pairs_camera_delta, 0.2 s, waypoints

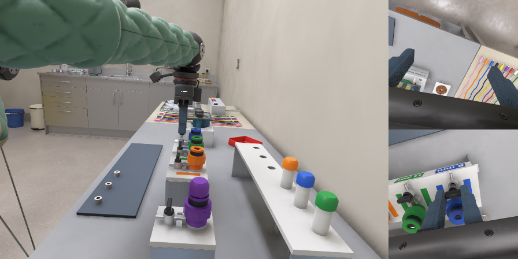R -33 -5 662, -7 96 26, 0 -26 97, 23. L -300 -356 1116, -7 96 26, -13 -27 95, 110. Base. Camera 335, 7 -96 -26

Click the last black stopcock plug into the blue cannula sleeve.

R: position x=-2 y=+4 z=+2 rotation rx=+0.1 ry=+0.0 rz=+0.0 grip=-23 | L: position x=+0 y=+0 z=+0
